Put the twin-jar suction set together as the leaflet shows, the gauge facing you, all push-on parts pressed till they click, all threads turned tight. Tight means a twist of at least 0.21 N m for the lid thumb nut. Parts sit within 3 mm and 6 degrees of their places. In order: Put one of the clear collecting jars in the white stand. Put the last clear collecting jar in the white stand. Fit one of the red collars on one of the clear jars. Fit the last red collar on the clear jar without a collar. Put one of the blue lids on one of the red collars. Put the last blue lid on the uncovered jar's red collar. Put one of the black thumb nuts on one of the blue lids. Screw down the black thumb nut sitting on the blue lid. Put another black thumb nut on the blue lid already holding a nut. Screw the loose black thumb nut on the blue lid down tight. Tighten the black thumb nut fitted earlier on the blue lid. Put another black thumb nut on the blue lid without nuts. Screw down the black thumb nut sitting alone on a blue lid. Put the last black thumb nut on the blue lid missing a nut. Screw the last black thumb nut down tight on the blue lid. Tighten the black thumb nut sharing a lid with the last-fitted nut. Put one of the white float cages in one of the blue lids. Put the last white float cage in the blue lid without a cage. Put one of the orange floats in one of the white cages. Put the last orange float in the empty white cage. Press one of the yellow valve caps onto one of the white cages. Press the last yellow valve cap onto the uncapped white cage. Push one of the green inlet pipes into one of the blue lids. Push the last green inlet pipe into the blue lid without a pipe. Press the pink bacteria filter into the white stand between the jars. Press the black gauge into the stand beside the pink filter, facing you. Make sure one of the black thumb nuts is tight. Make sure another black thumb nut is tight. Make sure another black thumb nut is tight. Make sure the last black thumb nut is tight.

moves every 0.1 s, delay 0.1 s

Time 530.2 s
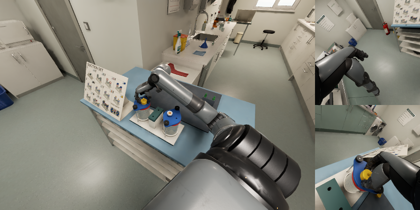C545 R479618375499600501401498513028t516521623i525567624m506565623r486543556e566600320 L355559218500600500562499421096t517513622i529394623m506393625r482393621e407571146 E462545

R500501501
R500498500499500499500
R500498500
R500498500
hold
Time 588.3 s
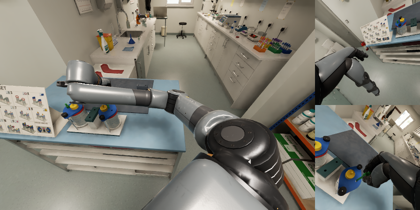C546 R433597358500600500497500600005t517534623i525558624m506554624r486543556e519582335 L355559218501600499562499421096t517513622i529394623m506393625r482393621e407570144 E462545

R502504500503500501500
R503505500
R502505501501500500500
R501505501502500500500
R501505500
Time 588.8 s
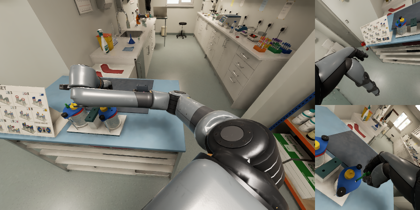C546 R434599358499600503498497600005t517534623i525558624m506554624r486543556e520583335 L355559218501600499562499421096t517513622i529394623m506393625r482393621e407570144 E462545

R501506499
R500506500
R500505500
R500506500
R500506500
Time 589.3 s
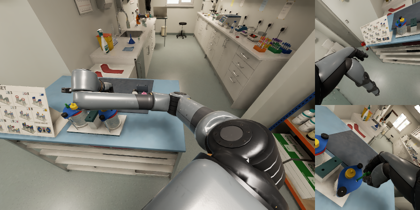C546 R434602358499600504498496600005t517534623i525558624m506554624r486543556e521584334 L355559218501600499562499421096t517513622i529394623m506393625r482393621e407570144 E462545

R500505500
R500506500
R500500500
hold
hold
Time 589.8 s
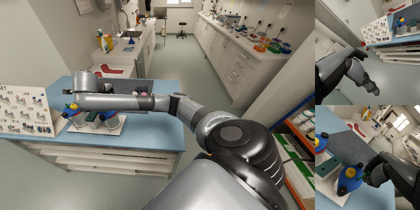C546 R434603358499600504498496600005t517534623i525558624m506554624r486543556e521585334 L355559218500600499562499421096t517513622i529394623m506393625r482393621e407570145 E462545

hold
hold
hold
R500492500
R500485500
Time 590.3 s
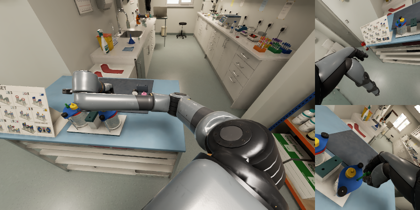C546 R434603358499600504498496600005t517534623i525558624m506554624r486543556e521585334 L355559218501600499562499421096t517513622i529394623m506393625r482393621e407570145 E462545

R500488500
hold
hold
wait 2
R500502500
R500505499
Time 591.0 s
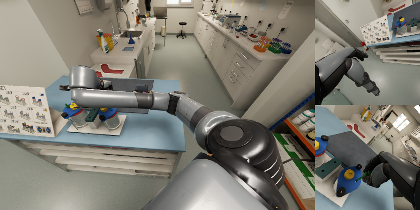C546 R434599358499600504497496600005t517534623i525558624m506554624r486543556e521584334 L355559218501600499562499421096t517513622i529394623m506393625r482393621e407570144 E462545

R501506499
R501505499
R500505500
R500506500
R500506500
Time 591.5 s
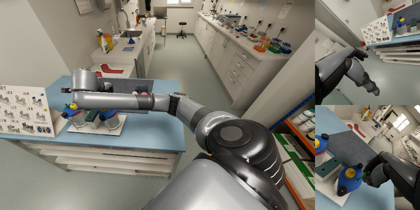C546 R434602358499600504497496600005t517534623i525558624m506554624r486543556e521585334 L355559218501600499562499421096t517513622i529394623m506393625r482393621e407570144 E462545

R500506500
R500506500
R500500500
hold
hold
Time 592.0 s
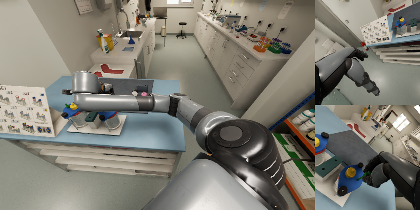C546 R434603358499600504498496600005t517534623i525558624m506554624r486543556e521586334 L355559218500600499562499421096t517513622i529394623m506393625r482393621e407570145 E462545

R500500500
hold
hold
R500492500
R500485500
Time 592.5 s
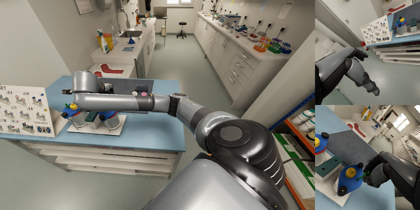C546 R434603358499600504498496600005t517534623i525558624m506554624r486543556e521585334 L355559218501600499562499421096t517513622i529394623m506393625r482393621e407570145 E462545

R500488500
hold
hold
hold
R500501500500500501500
R500502499499500501500
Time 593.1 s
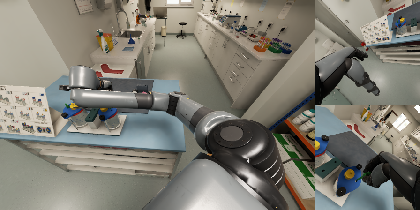C546 R434599358499600504497496600005t517534623i525558624m506554624r486543556e520584334 L355559218501600499562499421096t517513622i529394623m506393625r482393621e407570144 E462545

R500504499498500501500
R500505498
R500506499499500501500
R499506499
R500505500499500500500
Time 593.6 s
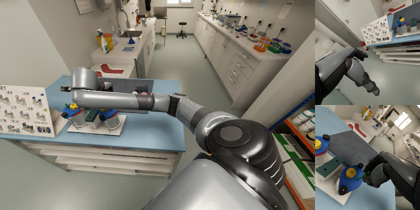C546 R434601357497600502497498600005t517534623i525558624m506554624r486543556e521586334 L355559218501600499562499421096t517513622i529394623m506393625r482393621e407570144 E462545

R500505500
R500506500
R500506500
R500500500
hold
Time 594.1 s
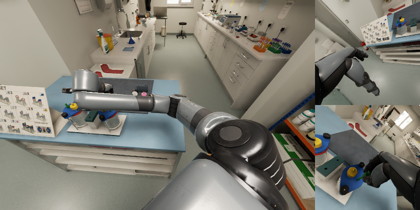C546 R434603357497600501498499600005t517534623i525558624m506554624r486543556e521587333 L355559218501600499562499421096t517513622i529394623m506393625r482393621e407570145 E462545

R500500501
hold
hold
hold
R500492500
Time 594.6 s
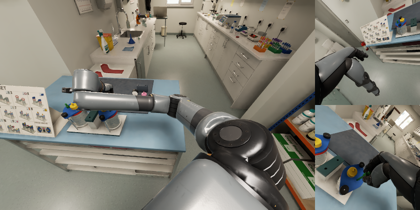C546 R434603357497600501497499600005t517534623i525558624m506554624r486543556e521586333 L355559218501600499562499421096t517513622i529394623m506393625r482393621e407570144 E462545

R500485500
R500488500
R500495500
hold
hold
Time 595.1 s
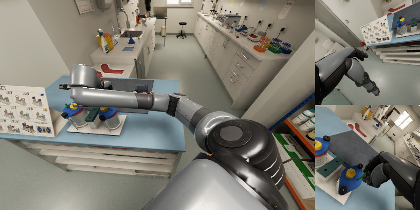C546 R434599357498600501497499600005t517534623i525558624m506554624r486543556e520585334 L355559218501600499562499421096t517513622i529394623m506393625r482393621e407570145 E462545

hold
R500502501
R501504501
R501505502
R500504502
R500504501
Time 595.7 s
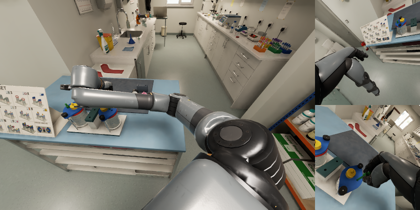C546 R434600358497600501497499600005t517534623i525558624m506554624r486543556e521585334 L355559218501600499562499421096t517513622i529394623m506393625r482393621e407570144 E462545

R501505500
R501505500
R500505501
R500505500
R500505500
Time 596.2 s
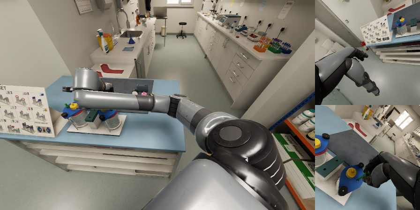C546 R434603358497600501498499600005t517534623i525558624m506554624r486543556e521586333 L355559218501600499562499421096t517513622i529394623m506393625r482393621e407570144 E462545

R500506500
R500500500
hold
hold
hold
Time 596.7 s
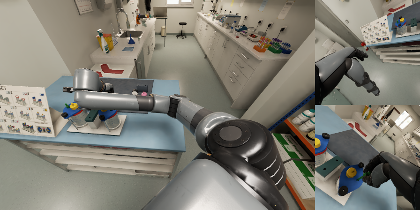C546 R434603358497600501498499600005t517534623i525558624m506554624r486543556e521587333 L355559218501600499562499421096t517513622i529394623m506393625r482393621e407570145 E462545

hold
hold
R500492500
R500485500
R500488500
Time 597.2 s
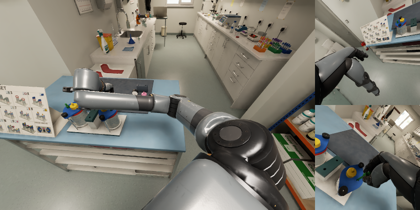C546 R434602358498600501497499600005t517534623i525558624m506554624r486543556e521586333 L355559218501600499562499421096t517513622i529394623m506393625r482393621e407570144 E462545

hold
hold
hold
hold
R500502499
R501504498499500500500
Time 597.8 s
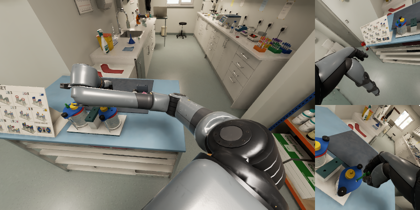C546 R434599358497600501498499600005t517534623i525558624m506554624r486543556e520585333 L355559218501600499562499421096t517513622i529394623m506393625r482393621e407570144 E462545

R501504499
R501504499
R501505499
R501505500
R500505500
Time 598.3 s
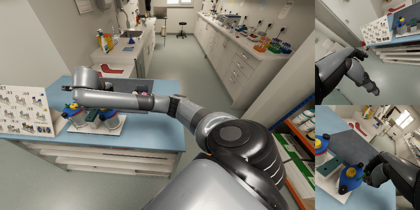C546 R434602357497600500497500600005t517534623i525558624m506554624r486543556e521586333 L355559218501600499562499421096t517513622i529394623m506393625r482393621e407570144 E462545

R500505500
R500505500
R500505500
R500500500
hold
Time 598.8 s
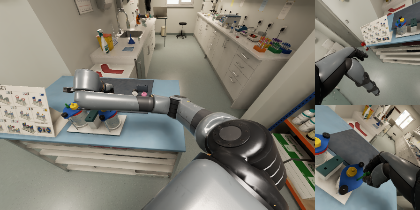C546 R434603358497600500498500600005t517534623i525558624m506554624r486543556e521587333 L355559218501600499562499421096t517513622i529394623m506393625r482393621e407570145 E462545

hold
hold
hold
hold
R500499500
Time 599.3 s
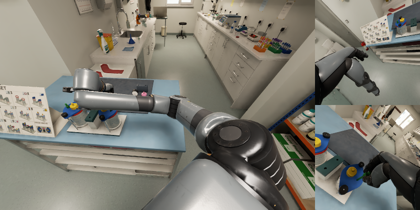C546 R434603358497600500497500600005t517534623i525558624m506554624r486543556e521587333 L355559218501600499562499421096t517513622i529394623m506393625r482393621e407570145 E462545

R500492500
R501486500
R501489500
hold
R500499500
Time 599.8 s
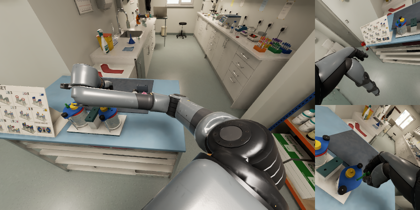C546 R434599357497600500497500600005t517534623i525558624m506554624r486543556e520586333 L355559218501600499562499421096t517513622i529394623m506393625r482393621e407570145 E462545

hold
hold
R500502501
R500504501499500501500
R500505501
R500504502
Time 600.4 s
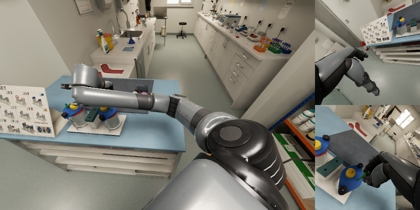C546 R434600358497600499497501600005t517534623i525558624m506554624r486543556e521586333 L355559218501600499562499421096t517513622i529394623m506393625r482393621e407570145 E462545

R500505502499500500500
R500505501
R500504500
R500504499
R500505499
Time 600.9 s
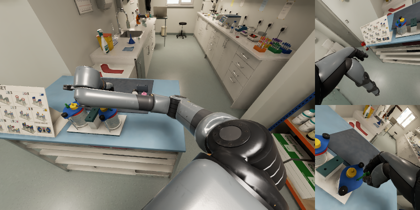C546 R434603358497600498498502600005t517534623i525558624m506554624r486543556e521587333 L355559218501600499562499421096t517513622i529394623m506393625r482393621e407570144 E462545

R500505500
R500500500
hold
hold
hold
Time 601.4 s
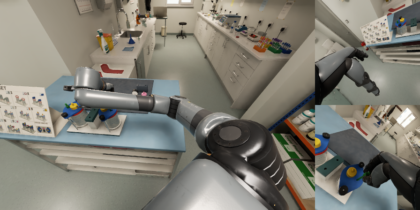C546 R434603358497600498498502600005t517534623i525558624m506554624r486543556e521588332 L355559218501600499562499421096t517513622i529394623m506393625r482393621e407570144 E462545

hold
hold
R500499500
R500492500
R500486500
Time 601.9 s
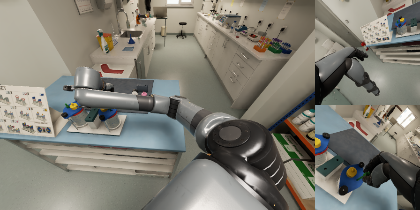C546 R434603358497600498498502600005t517534623i525558624m506554624r486543556e521588332 L355559218501600499562499421096t517513622i529394623m506393625r482393621e407570144 E462545

R500489500
R501496500
hold
hold
hold
R500502500501500499500
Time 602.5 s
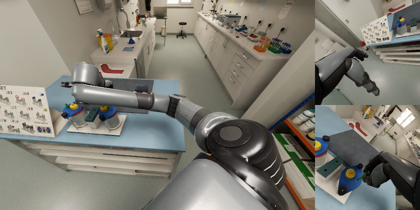C546 R434599358497600498497502600005t517534623i525558624m506554624r486543556e520586333 L355559218501600499562499421096t517513622i529394623m506393625r482393621e407570144 E462545

R500504501t504522491i499485494m500491495
R501504501502500499500
R501505501502500498500
R501505501
R501505501501500499500
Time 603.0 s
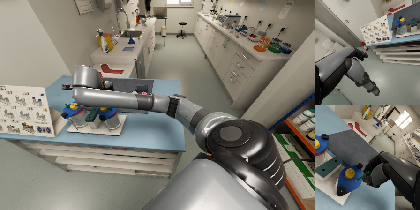C546 R435601359499600501497499600005t517534623i525558624m506554624r486543556e520586333 L355559218501600499562499421096t517513622i529394623m506393625r482393621e407570144 E462545

R501505500
R500505500
R500505500
R500505500
R500504500
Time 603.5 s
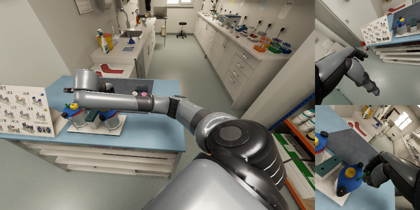C546 R435604359500600502497498600005t517534623i525558624m506554624r486543556e521587333 L355559218501600499562499421096t517513622i529394623m506393625r482393621e407570144 E462545

R500504500
hold
hold
hold
R500508500t503524491i499484493m500490495
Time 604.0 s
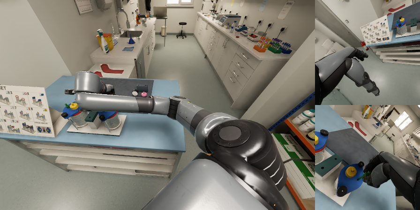C546 R435605359500600502498498600005t517534623i525558624m506554624r486543556e521588332 L355559218501600499562499421096t517513622i529394623m506393625r482393621e407570144 E462545

R501516500
R501520500
R501519500
R500517499
R500516499
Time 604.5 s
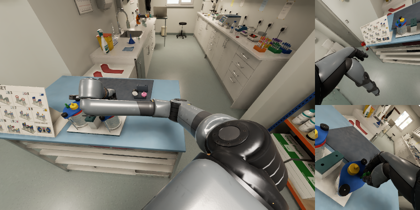C546 R435613359500600502497498600005t517534623i525558624m506554624r486543556e523591331 L355559218501600499562499421096t517513622i529394623m506393625r482393621e407570144 E462545

R500514500e504502500
R501511500501500500500
R501510500
R501514501
R501518501
